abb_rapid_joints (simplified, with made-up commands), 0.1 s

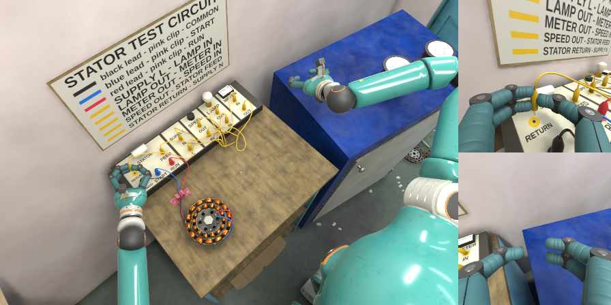R joints 147 98 -124 128 41 -75 -169, 568 -415 147, 73 -44 -53, -52 -85 -1, 29, tips 0 -24 129, 12 23 131, -12 23 131. L joints 84 62 -64 77 -120 -6 -71, 775 164 84, 80 -59 -9, -59 -80 -4, 3, tips 0 11 129, 12 -9 130, -12 -11 130. Torso joints 386. Base. Camera 253 241 942, 34 -32 -88, -73 -68 -3
T_ROB_R: MoveAbsJ [147.0,98.2,-124.2,128.0,40.9,-74.5,-168.5], v10, fine, tool0;
T_ROB_R: g_MoveTo 29.3;
T_ROB_R: Set_thumb [0.0,-23.8,129.4];
T_ROB_R: Set_index [11.5,22.7,130.5];
T_ROB_R: Set_middle [-11.5,22.5,130.6];
T_ROB_L: MoveAbsJ [84.5,61.9,-64.4,76.9,-120.2,-6.5,-70.9], v10, fine, tool0;
T_ROB_L: g_MoveTo 3.5;
T_ROB_L: Set_thumb [0.0,10.8,128.7];
T_ROB_L: Set_index [11.5,-9.0,130.0];
T_ROB_L: Set_middle [-11.5,-10.6,130.1];
Set_torso [385.5];
Set_base [0.0,0.0,0.0];

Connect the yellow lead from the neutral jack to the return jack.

T_ROB_R: g_MoveTo 29.7;
T_ROB_R: Set_thumb [0.0,-24.3,129.7];
T_ROB_R: Set_index [11.5,22.6,130.6];
T_ROB_R: Set_middle [-11.5,23.1,130.6];
T_ROB_L: MoveAbsJ [83.8,61.3,-64.7,76.0,-120.4,-7.5,-71.1], v50, fine, tool0;
T_ROB_L: g_MoveTo 0.0;
T_ROB_L: Set_thumb [0.0,-6.5,115.8];
T_ROB_L: Set_index [11.5,5.3,120.9];
T_ROB_L: Set_middle [-11.5,4.8,120.7];
Set_base [-0.1,0.0,0.0];
